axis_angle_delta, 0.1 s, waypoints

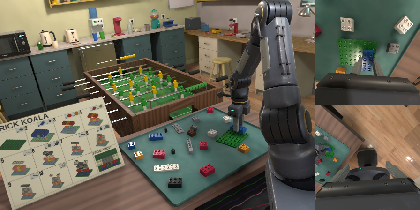R 376 -34 381, 0 0 -100, 0 -100 0, 110. L 403 322 49, 0 0 -100, 89 -46 0, 30. Base. Camera -637 341 642, 86 29 -41, 28 -96 -10

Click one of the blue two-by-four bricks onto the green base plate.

right position: 0.0 0.0 0.1; rotation: 0.69 -0.73 0.01 0.1
left position: -0.4 -0.5 -0.3; rotation: -0.51 0.38 0.77 0.4; gripper: 0.0
base: 0.0 0.0 0.0
